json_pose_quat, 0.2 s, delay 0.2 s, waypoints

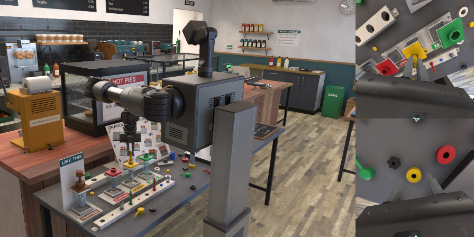R 383 -382 47, 0 0 -100, 70 -71 0, 58. L 477 49 199, 0 0 -100, -63 -77 0, 11. Base. Camera -676 1013 856, 62 -73 -29, -75 -66 3
{"right": {"position": [0.383, -0.382, 0.047], "rotation": [0.001, -0.926, -0.379, 0.000], "gripper": 0.058}, "left": {"position": [0.477, 0.049, 0.199], "rotation": [0.000, -0.942, 0.335, 0.001], "gripper": 0.011}, "base": [0.000, 0.000, 0.000]}

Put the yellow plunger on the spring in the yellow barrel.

{"right": {"position": [0.384, -0.382, 0.046], "rotation": [0.001, -0.926, -0.377, 0.000]}, "left": {"position": [0.476, 0.049, 0.186], "rotation": [-0.001, -0.944, 0.330, 0.000], "gripper": 0.008}, "base": [0.000, 0.000, -0.001]}
